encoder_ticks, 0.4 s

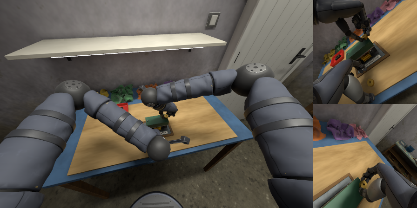R joints 102 13 -109 101 76 -101 143, 510 -69 121, 1 0 -100, 55 -84 0, 17, tips 15 30 124, 23 62 125, 7 63 125, -10 43 56, -22 41 51. L joints 93 7 -113 126 51 -95 134, 378 -11 56, 0 0 -100, -98 -18 0, 68, tips 15 -5 124, 24 -88 126, 7 -88 126, -10 -40 66, -22 -40 59. Torso joints 651. Base. Head -2 43. Camera 133 -3 567, 73 -2 -69, -3 -100 0
3205,2198,802,3196,2909,899,3674,17,15,30,124,23,62,125,7,63,125,-10,43,56,-22,41,51,3108,2126,760,3476,2633,965,3577,68,15,-5,124,24,-88,126,7,-88,126,-10,-40,66,-22,-40,59,651,0,0,2048,2026,2540

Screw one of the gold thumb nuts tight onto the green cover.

3216,2214,792,3225,2884,929,3630,19,15,28,124,24,64,125,7,64,125,-10,42,56,-21,41,51,3108,2125,760,3476,2633,965,3578,68,15,-5,124,24,-88,126,7,-88,126,-10,-40,66,-21,-40,59,652,0,0,2048,2026,2540
